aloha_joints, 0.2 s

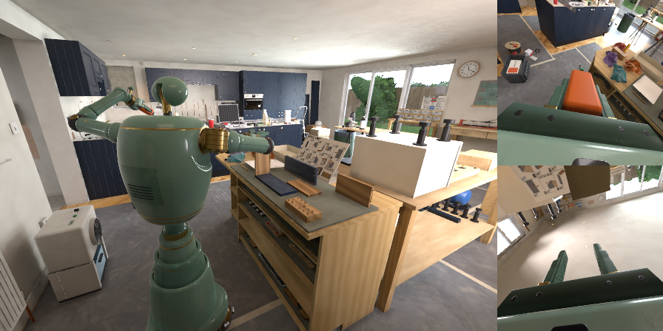R joints 80 33 -84 94 31 -140 -36, 625 -307 1189, 65 -74 17, 75 66 1, 50. L joints 63 102 -24 109 113 -71 35, 456 510 1340, 87 0 -49, 0 -100 0, 42. Torso joints 364. Base. Camera -732 -654 1431, 90 31 -32, 32 -95 -1
[1.092, 1.774, -0.419, 1.896, 1.965, -1.233, 0.610, 0.38, 1.393, 0.583, -1.474, 1.641, 0.543, -2.450, -0.633, 0.45, 0.364, 0.000, 0.000, 0.000]

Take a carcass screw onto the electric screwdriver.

[1.088, 1.770, -0.412, 1.897, 1.961, -1.237, 0.616, 0.29, 1.394, 0.586, -1.477, 1.641, 0.542, -2.445, -0.633, 0.45, 0.364, 0.000, 0.005, 0.035]
